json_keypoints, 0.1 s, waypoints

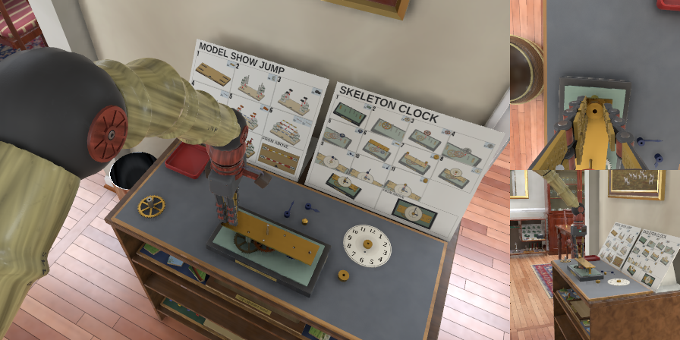R 647 46 111, 1 0 -100, 100 10 1, 23. Base. Camera 200 -225 895, 58 27 -77, 44 -90 1
{"arm": {"points": [646.1, 45.8, 230.6, 625.5, 43.4, 110.4, 668.6, 47.7, 110.7]}, "base": [0.0, 0.0, 0.000]}

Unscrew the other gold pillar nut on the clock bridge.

{"arm": {"points": [645.5, 46.1, 229.9, 633.6, 32.5, 109.8, 658.9, 60.5, 110.0]}, "base": [0.4, 0.1, 0.000]}
